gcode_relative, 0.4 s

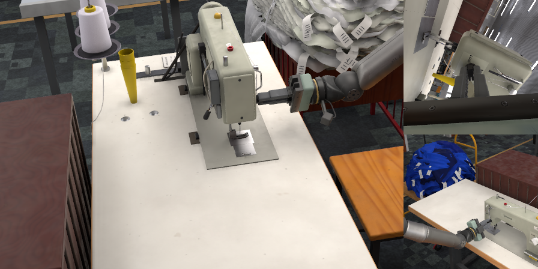R 588 -444 104, 100 0 0, 0 51 86, 9. Camera 860 990 961, -7 -84 -55, -99 13 -8

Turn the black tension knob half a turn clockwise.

G91 G1 X0.0 Y0.0 Z0.0 A0.2 B0.0 C0.0 S25.9
